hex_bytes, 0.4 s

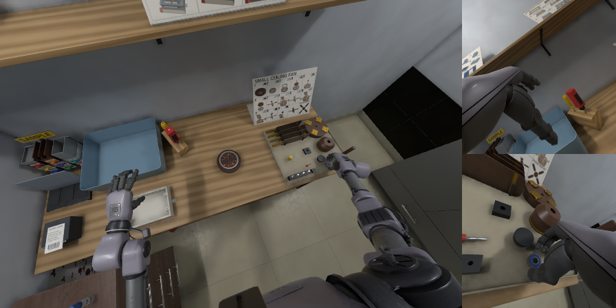R 605 889 330, 0 100 -1, 21 1 98, 44, tips 15 17 124, 23 76 125, 5 76 125, -11 40 66, -27 38 59. L -356 587 128, -10 71 70, 10 71 -70, 96, tips 15 12 123, 26 -105 124, 5 -106 125, -16 -106 122, -40 -102 103. Base. Head -18 66. Camera 915, 0 91 41, 100 0 0

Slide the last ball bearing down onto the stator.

8077FE8448008008009677FF8368007FB7E28008007D4800800800800800800800800800800800800800000800800800800800800800800800800800800800800800800800800800800
